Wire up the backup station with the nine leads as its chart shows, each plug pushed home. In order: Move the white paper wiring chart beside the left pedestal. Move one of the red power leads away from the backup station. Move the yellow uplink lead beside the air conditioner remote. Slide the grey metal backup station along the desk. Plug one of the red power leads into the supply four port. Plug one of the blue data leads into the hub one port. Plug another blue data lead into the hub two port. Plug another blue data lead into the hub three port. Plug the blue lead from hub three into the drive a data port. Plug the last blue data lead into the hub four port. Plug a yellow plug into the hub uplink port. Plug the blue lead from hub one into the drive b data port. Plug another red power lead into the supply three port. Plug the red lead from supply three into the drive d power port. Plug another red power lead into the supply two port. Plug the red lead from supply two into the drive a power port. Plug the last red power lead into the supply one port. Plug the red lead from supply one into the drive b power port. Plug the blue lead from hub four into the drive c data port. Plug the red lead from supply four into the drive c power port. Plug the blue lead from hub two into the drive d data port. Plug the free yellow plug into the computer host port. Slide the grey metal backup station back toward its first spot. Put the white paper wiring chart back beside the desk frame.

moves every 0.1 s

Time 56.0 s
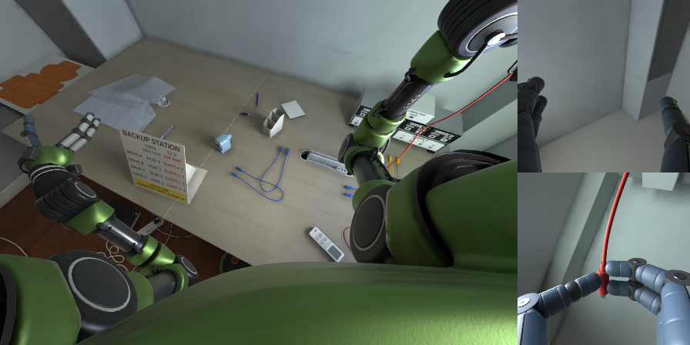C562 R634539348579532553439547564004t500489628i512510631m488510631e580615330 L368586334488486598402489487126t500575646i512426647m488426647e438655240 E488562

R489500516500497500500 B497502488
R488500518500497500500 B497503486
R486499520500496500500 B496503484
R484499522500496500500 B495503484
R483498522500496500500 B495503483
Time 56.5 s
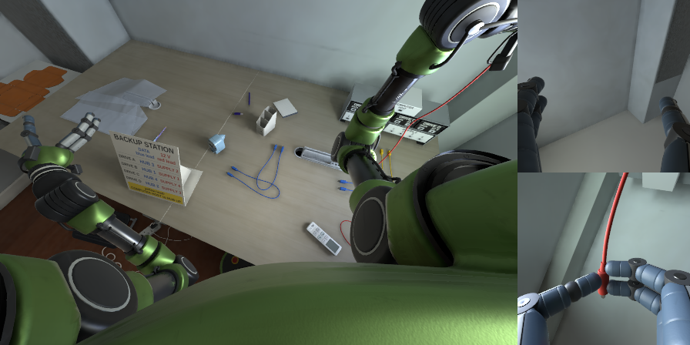C562 R628539357576532557435547560004t500489628i512510631m488510631e574615332 L368586334488487598402489487126t500575646i512426647m488426647e438655239 E488562

R483499523500495500500 B495503481
R482499525500495500500 B495503480
R480500527500495500500 B495504480
R478499527501495500500 B495504479
R476499527501495500500 B494504478
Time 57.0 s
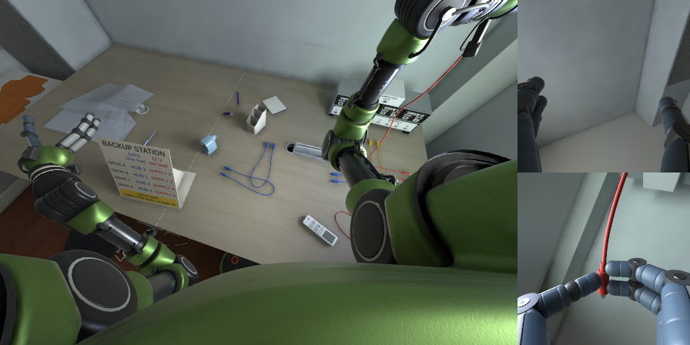C562 R620539369572532562431547555004t500489628i512510631m488510631e566614335 L368586334488487598402489487126t500575646i512426647m488426647e438655239 E488562

R476499527500494500500 B494504478
R476499528500494500500 B494504477
R475499528500494500500 B494504476
R474500529500494500500 B493505476
R472499528500494500500 B493505476
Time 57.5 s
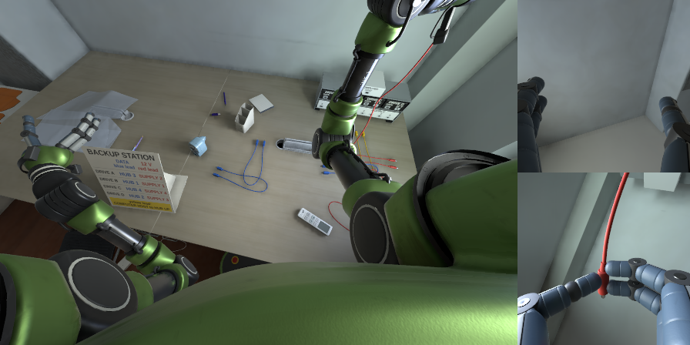C562 R609539381567532567427547550004t500489628i512510631m488510631e558613335 L368586334488487598402489487126t500575646i512426647m488426647e438655240 E488562

R471499527500494500500 B494504476
R471499527501494500500 B494504476
R471500528500494500500 B494505476
R471499527500494500500 B494505476
R470498525500494500500 B494504476
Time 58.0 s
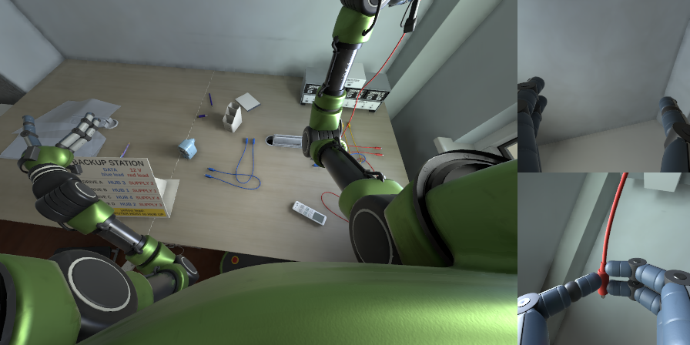C562 R595539396560532574423547542004t500489628i512510631m488510631e549611338 L368586334488487598402489487126t500575646i512426647m488426647e438655239 E488562

R470499524500494500500 B493504476
R471500523501494500500 B493504477
R472499522501494500500 B494504478
R471499521500494500500 B495504478
R471499521500494500500 B495504479
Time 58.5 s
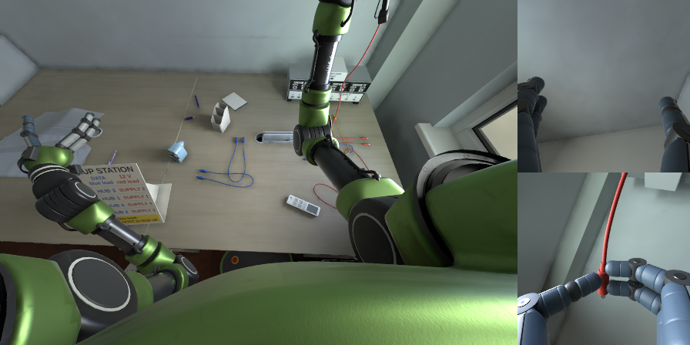C562 R581539407553532579419547535004t500489628i512510631m488510631e542609338 L368586334488486598402489487126t500575646i512426647m488426647e438655240 E488562

R472500519500495500500 B495504480
R474500517500495500500 B495504481
R475499515500495500500 B495503481
R476499514500495500500 B495503483
R478499514500496501500 B495503484
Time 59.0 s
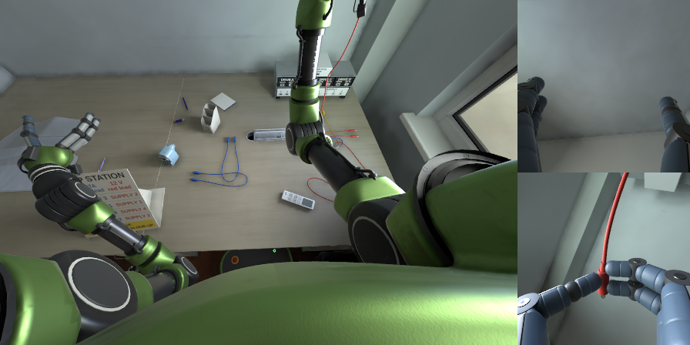C562 R569539415547532582417547529004t500489628i512510631m488510631e536607338 L368586334488486598402489487126t500575646i512426647m488426647e438655239 E488562

R480499512500496501500 B496503485
R481499511500497500500 B497502486
R482500510501497500500 B497502488
R485500509500497500500 B497502489
R487499506500497500500 B497502490
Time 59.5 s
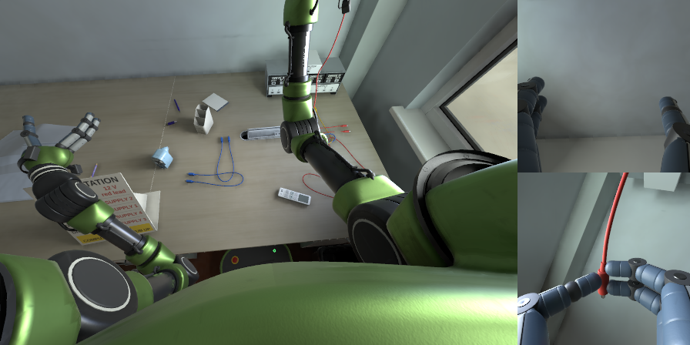C562 R560539421542532585415547525004t500489628i512510631m488510631e532605338 L368586334488487598402489487126t500575646i512426647m488426647e438655239 E488562

R489498505 B498502492
R491499504500498500500 B498501494
R492499503 B499501495
R495500502 B499501497
B500500498
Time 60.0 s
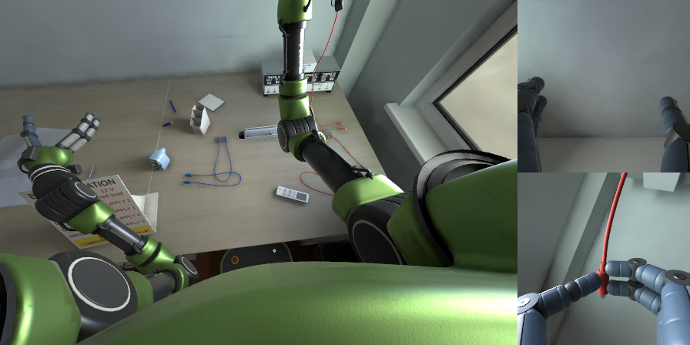C562 R555539423540532586415547522004t500489628i512510631m488510631e529604339 L368586334488487598402489487126t500575646i512426647m488426647e438655239 E488562

hold
R501499499
hold
hold
hold
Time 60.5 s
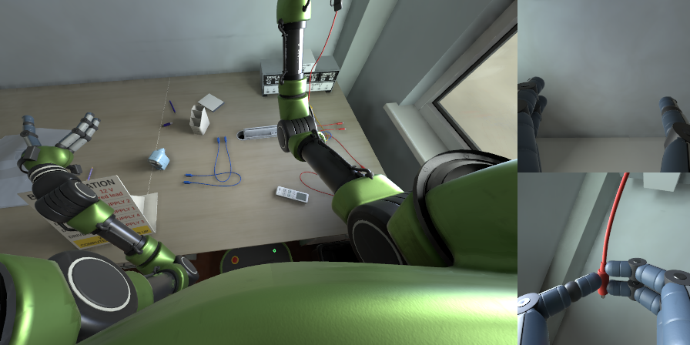C562 R555539423540532586415547522004t500489628i512510631m488510631e529604339 L368586334488486598402489487126t500575646i512426647m488426647e438655239 E488562

hold
hold
hold
hold
hold
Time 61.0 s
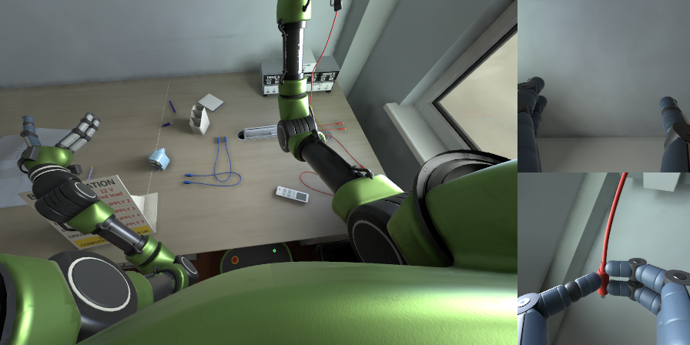C562 R555539423540532586415547522004t500489628i512510631m488510631e529604339 L368586334488487598402489487126t500575646i512426647m488426647e438655239 E488562

hold
hold
hold
R499495497501500500500
R498490495502499501500
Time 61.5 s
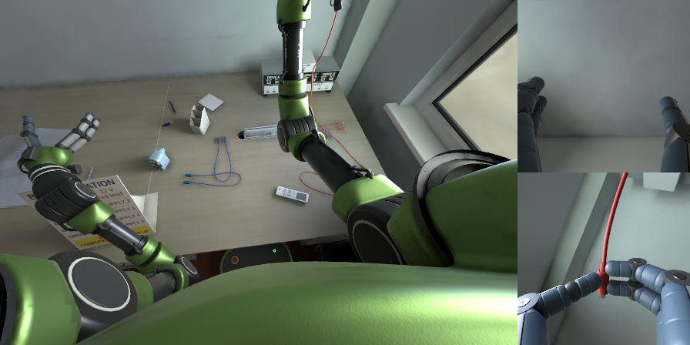C562 R555538423540532586415547522004t500489628i512510631m488510631e529604339 L368586334488487598402489487126t500575646i512426647m488426647e438655239 E488562

R496485492504499501500
R495483491505498501500
R493482489505498501500
R492483487505498502500
R490488485505498502500
